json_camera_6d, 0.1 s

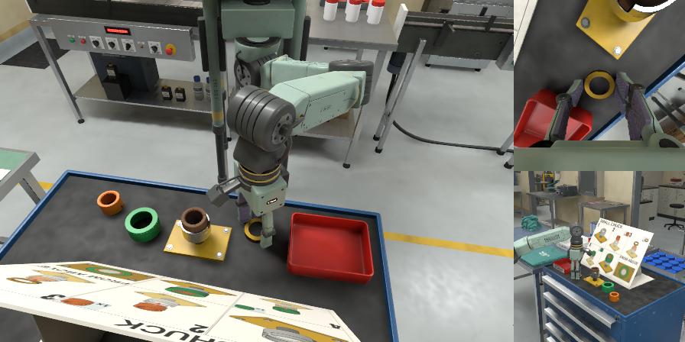R 1 103 577, -2 70 71, -46 -64 62, 55. Base. Camera 504, 2 -70 -71
{"arm": {"position": [0.001, 0.103, 0.577], "rotation": [-0.887, 0.317, -0.335, -0.460, -0.639, 0.616], "gripper": 0.055}, "base": [0.000, 0.000, 0.000]}

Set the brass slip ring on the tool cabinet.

{"arm": {"position": [0.001, 0.104, 0.577], "rotation": [-0.887, 0.318, -0.336, -0.462, -0.639, 0.615], "gripper": 0.061}, "base": [0.000, 0.000, 0.000]}
